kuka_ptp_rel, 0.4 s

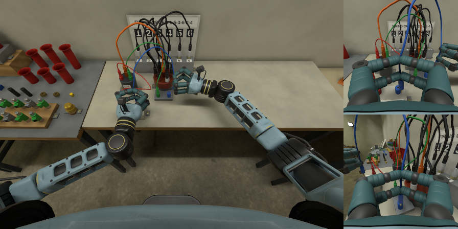R joints 35 23 -42 70 131 -44 -5, 589 4 133, 34 94 0, 94 -34 0, 0, tips 19 -4 109, 19 7 110, -19 5 110, -19 -5 109. L joints 11 45 -55 126 125 59 -2, 502 138 152, 100 -6 -1, -6 -100 0, 0, tips 19 5 109, 19 -7 109, -19 -6 109, -19 5 109. Torso joints 736. Base. Head 0 57. Camera 123 0 573, 54 0 -84, 0 -100 0

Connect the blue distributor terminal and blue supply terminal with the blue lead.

R: PTP_REL {A1 0.61, A2 -2.52, A3 -0.25, A4 -2.44, A5 -0.86, A6 0.47, A7 -0.93}
R: SET_thumb({thumb_x 0.0, thumb_y -2.8, thumb_z 2.5})
R: SET_index({index_x 0.0, index_y 3.5, index_z 2.8})
R: SET_middle({middle_x 0.0, middle_y 2.4, middle_z 1.9})
R: SET_ring({ring_x 0.0, ring_y -3.2, ring_z 2.5})
L: PTP_REL {A1 0.77, A2 -1.03, A3 0.78, A4 -2.76, A5 -0.07, A6 -0.67, A7 1.02}
